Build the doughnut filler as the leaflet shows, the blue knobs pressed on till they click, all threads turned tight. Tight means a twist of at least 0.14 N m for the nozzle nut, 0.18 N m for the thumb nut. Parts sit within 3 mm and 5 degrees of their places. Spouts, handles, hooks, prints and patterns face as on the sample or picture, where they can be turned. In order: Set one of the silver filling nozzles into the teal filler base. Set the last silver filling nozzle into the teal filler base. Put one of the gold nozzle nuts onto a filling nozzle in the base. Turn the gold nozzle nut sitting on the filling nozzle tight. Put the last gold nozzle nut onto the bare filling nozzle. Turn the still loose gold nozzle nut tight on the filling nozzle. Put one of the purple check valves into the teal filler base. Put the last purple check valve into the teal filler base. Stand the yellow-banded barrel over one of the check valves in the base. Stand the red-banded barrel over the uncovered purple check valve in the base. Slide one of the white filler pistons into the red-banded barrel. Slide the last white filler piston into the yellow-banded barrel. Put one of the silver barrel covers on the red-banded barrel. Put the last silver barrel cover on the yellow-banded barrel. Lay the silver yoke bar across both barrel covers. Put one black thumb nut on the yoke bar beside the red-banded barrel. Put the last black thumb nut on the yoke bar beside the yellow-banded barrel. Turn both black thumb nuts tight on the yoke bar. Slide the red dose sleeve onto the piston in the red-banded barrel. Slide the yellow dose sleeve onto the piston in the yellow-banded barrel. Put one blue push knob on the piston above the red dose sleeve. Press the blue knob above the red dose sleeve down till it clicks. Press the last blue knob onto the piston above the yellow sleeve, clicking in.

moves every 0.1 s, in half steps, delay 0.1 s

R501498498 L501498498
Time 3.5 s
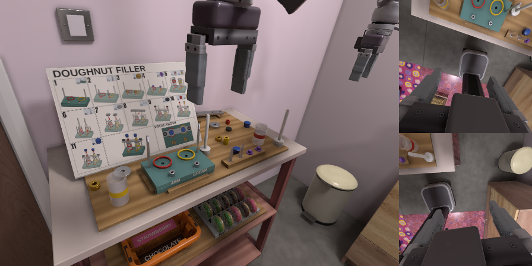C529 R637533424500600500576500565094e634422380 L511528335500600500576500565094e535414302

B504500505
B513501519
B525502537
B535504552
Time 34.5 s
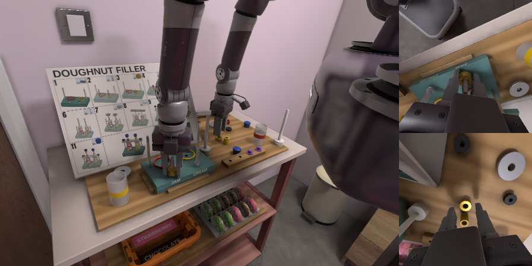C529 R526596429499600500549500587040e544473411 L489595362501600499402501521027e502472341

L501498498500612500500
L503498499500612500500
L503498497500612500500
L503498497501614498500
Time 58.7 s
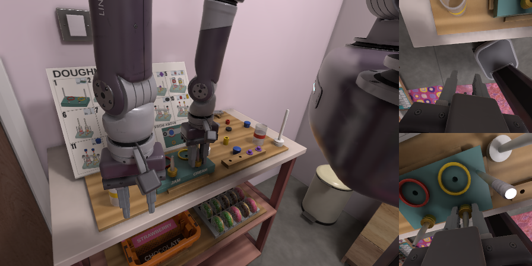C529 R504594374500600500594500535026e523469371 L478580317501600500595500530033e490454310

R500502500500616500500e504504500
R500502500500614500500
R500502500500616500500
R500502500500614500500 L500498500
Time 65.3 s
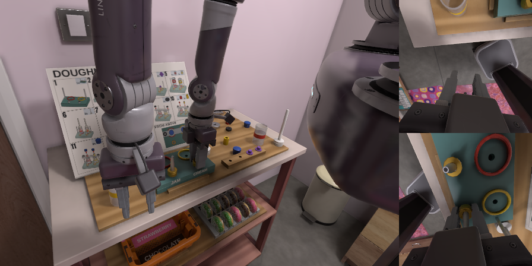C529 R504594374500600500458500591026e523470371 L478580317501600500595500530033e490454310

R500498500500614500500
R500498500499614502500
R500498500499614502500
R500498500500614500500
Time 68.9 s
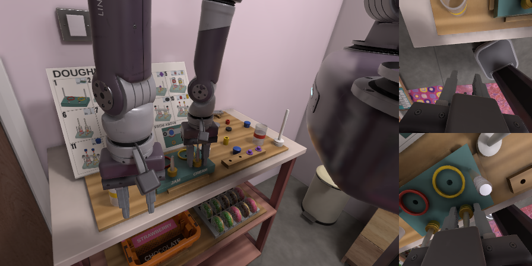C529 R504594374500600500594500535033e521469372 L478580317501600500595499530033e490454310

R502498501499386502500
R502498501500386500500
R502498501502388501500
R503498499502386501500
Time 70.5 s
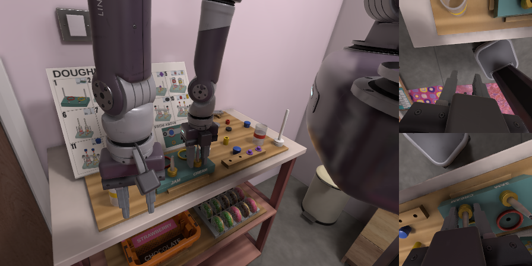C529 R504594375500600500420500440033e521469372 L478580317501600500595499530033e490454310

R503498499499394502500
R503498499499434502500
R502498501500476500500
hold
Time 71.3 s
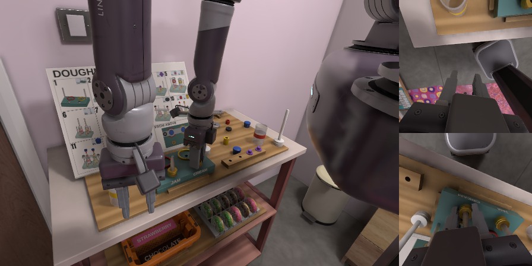C529 R504594374500600500459500409027e521469372 L478580317501600500595499530033e490454310

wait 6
R503498497500546500500
R503498497500592500500
R503498497500612500500
R503498497500612500500
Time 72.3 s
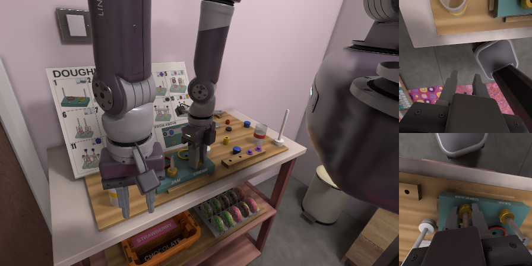C529 R504594375500600500432500427027e521469372 L478580318501600500595500530033e490454310

R503498497500612500500
R503498497500614500500
R503498497500616500500
R503498497500616500500
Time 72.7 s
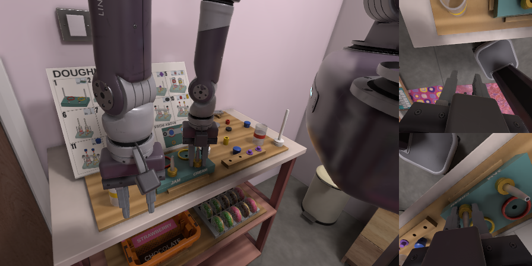C529 R504594375499600500400499510027e520469372 L478580318501600500595500530033e490454310

R502498496500614500500
R501498498500614500500
R501498498500616500500
R501498498500614500500
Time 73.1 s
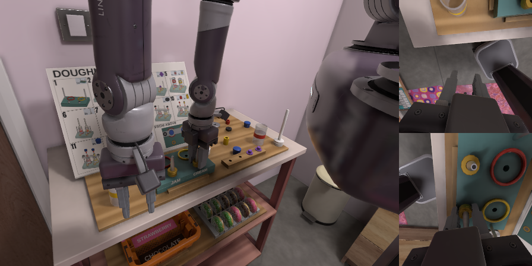C529 R504594375500600500432499574027e520469372 L478580318501600500595500530033e490454310

R501498498499614502500
R501498498499612502500
R501498498500614500500
R501498498500612500500
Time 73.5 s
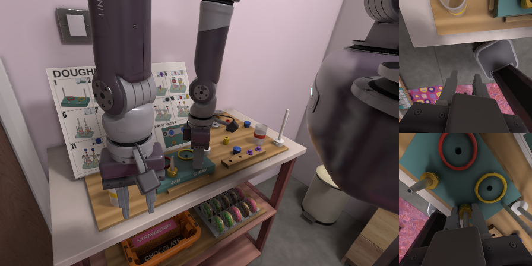C529 R504594374499600500509500600027e520469372 L478580317501600500595500530033e490454310

R500498500499612502500
R500498500499612502500
R502498501500614500500
R502498501500612500500
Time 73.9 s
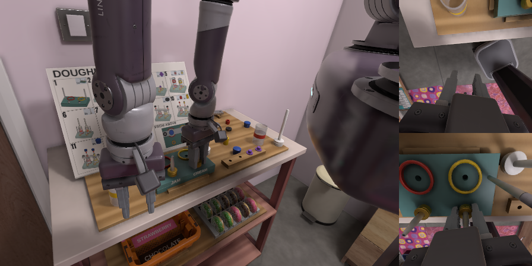C529 R504594374500600500585500552026e519469372 L478580317501600500595499530033e490454310

R502498501500614500500
R502498501500614500500
R502498501500614500500e504500500 Le499500502
R502498501500612500500
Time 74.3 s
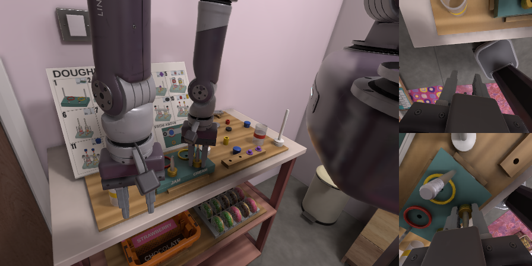C529 R504594374500600500596500473026e519469372 L478580317501600500595499530033e490454310

R502498501500614500500
R504498502500612500500
R504498500500614500500
R504498500500606500500
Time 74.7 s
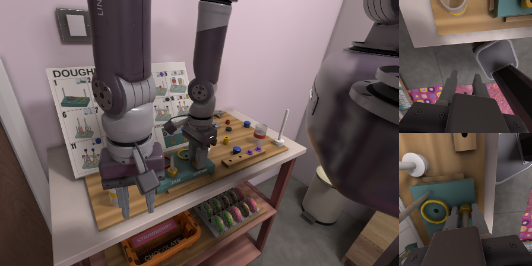C529 R504594374499600500545500411026e518469372 L478580317501600500595499530033e489454310

R504498500500568500500
R504498500501526498500
hold
hold
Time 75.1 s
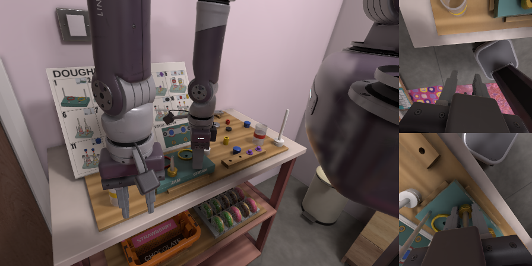C529 R504594374499600500506500400026e517469373 L478580317501600500595499530033e490454310

hold
R504498500500500500510
R504498500500500500506
hold
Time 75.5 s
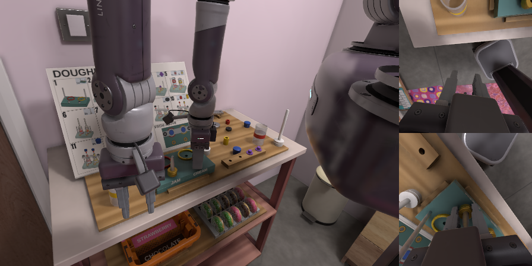C529 R504594374499600500506500400036e517469373 L478580317501600500595499530033e490454310

hold
R500498500500492500500
R500498500500454500500
R501498498500412500500
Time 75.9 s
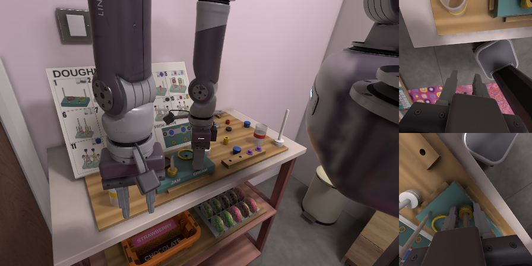C529 R504594374500600500508500400032e517469373 L478580317501600500595500530033e489454310

R503498499500390500500
R503498499500388500500
R502498501499388502500e504502502
R502498501499386502500
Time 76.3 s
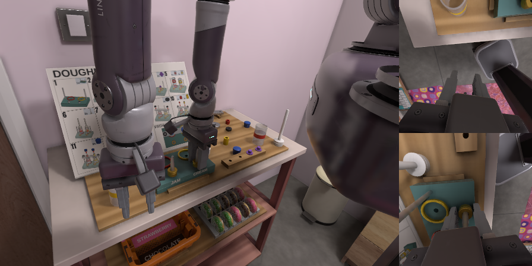C529 R504594374500600500578500438032e517469372 L478580317501600500595500530033e490454310

R503498499500388500500
R503498499498388499500
R503500499498386499500
R503500499498388499500
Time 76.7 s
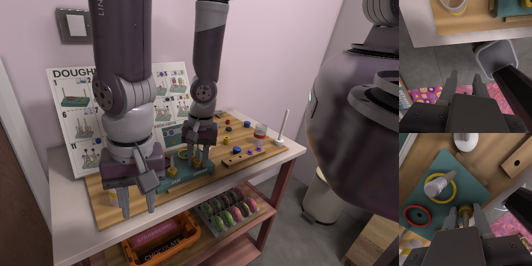C529 R504594374499600501599501516032e515468373 L478580317501600500595500530033e490454310

R503500499500388500500
R504498500500388500500
R504498502500388500500
R504498500500388500500
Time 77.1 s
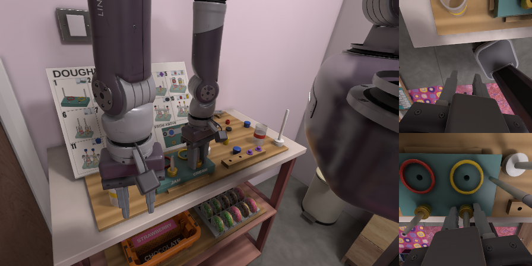C529 R504594374499600500555500583032e515468373 L478580317501600500595499530033e490454310

R504500500500386500500
R503500499500388500500
R503498499500388500500e501500498
R503498499502388501500
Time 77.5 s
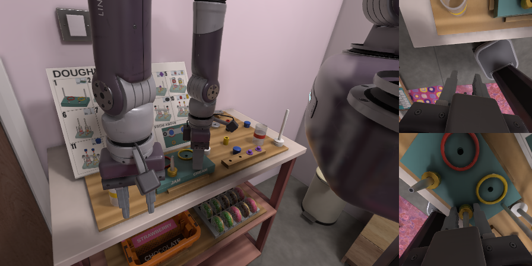C529 R504594375499600500486500599032e514468373 L478580317501600500595499530033e490454310

R502498501502388501500
R503500499500388500500e503502499
R504500500500386500500e500500500
R504498500500388500500e500502500
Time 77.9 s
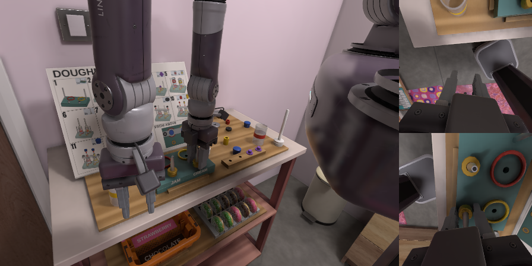C529 R504594374499600500418499557032e514468373 L478580317501600500595499530033e490454310

R504498502500388500500e503500499
R503498499500388500500e503500499
R503500499500386500500e503502499
R503498499500388500500e503500499
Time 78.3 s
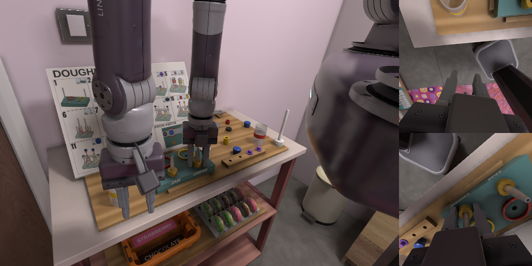C529 R504594375499600500403499478032e514468373 L478580317501600500595499530033e490454310

R502498501502390501500e502500501
R502498501502398501500e502500501
R503498499500434500500e502500501
R503498499500476500500e540508493
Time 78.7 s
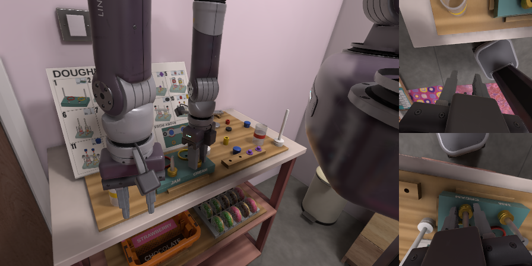C529 R504594375499600501455500411032e514468373 L478580317501600500595499530033e490454310

Re540510493
R504500500500500500468e540510493
Re541510492
Re541510492
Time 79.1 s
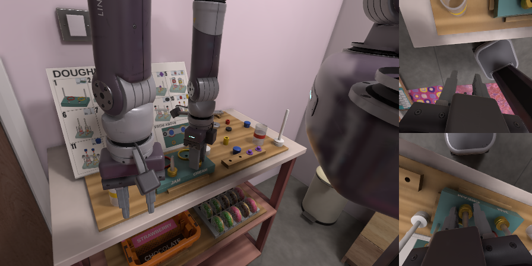C529 R504594375499600500458500409028e514468373 L478580317501600500595499530033e490454310

Re541510492
Re541510492
Re540510493
Re541510492
Re541510492
Re541510492
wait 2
R503500499500542500500
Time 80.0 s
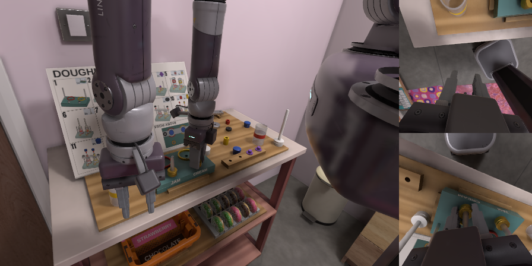C529 R504594375499600501459500409027e514468373 L478580317501600500595499530033e490454310

R503500499500586500500
R503500499500602500500
R503500499500604500500
R503500499500604500500
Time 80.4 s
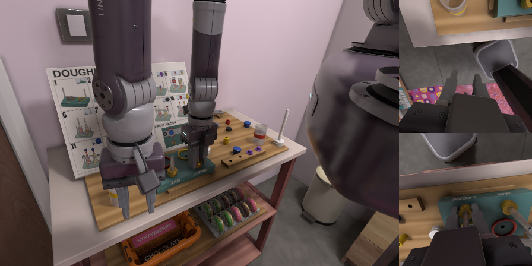C529 R504594375499600501411499455027e514468373 L478580317501600500595500530033e490454310

R503500499500604500500
R501500498499604502500
R501500498499604502500
R501500498499604502500
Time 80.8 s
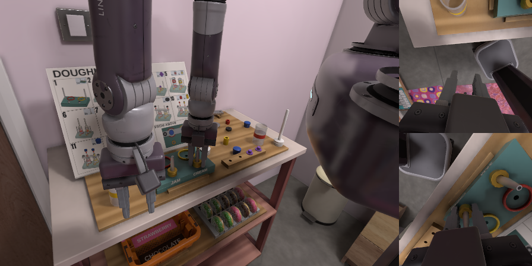C529 R504594375499600501402499521027e514468373 L478580317501600500595500530033e490454310

R501500498499604502500
R500500500499604502500
R500500500499604502500
R500500500499602502500
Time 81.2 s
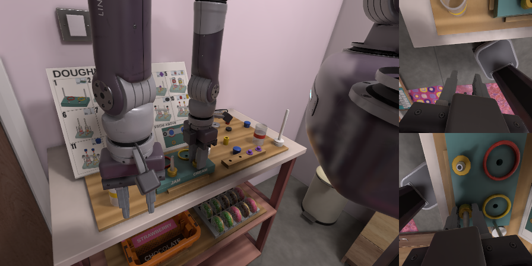C529 R504594375499600501444499583027e515468373 L478580317501600500595500530033e490454310

R500500500500604500500
R500500500500604500500
R500500500499606502500
R500500500499604502500
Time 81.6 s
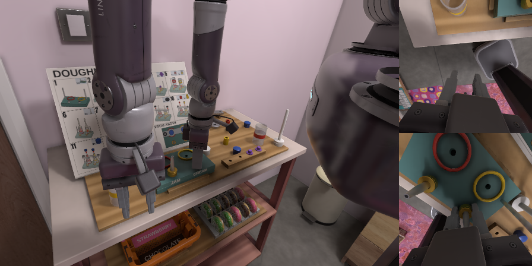C529 R504594374499600501527499596027e515468373 L478580317501600500595500530033e490454310

R499500502499602502500
R499500502499602502500
R499500502499596502500
R499500502499560502500
